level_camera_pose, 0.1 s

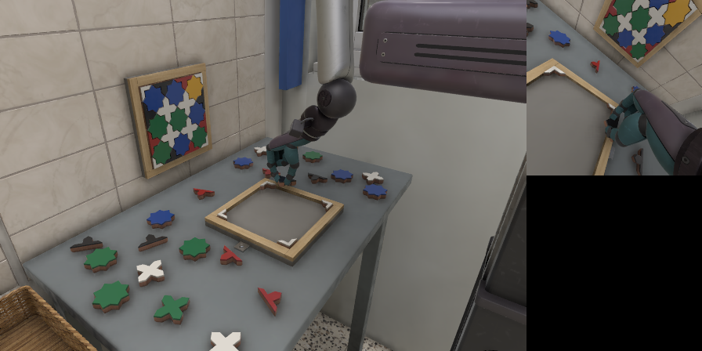R 42 392 730, 0 100 0, -80 0 59, 5, tips 15 32 124, 16 58 125, 6 45 63, -10 42 56, -22 41 51. Base. Camera 449, 0 47 89, 100 1 0
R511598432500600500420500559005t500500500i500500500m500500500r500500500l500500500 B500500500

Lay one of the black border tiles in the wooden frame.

R511599431500600500419500559000t502514496i502486495
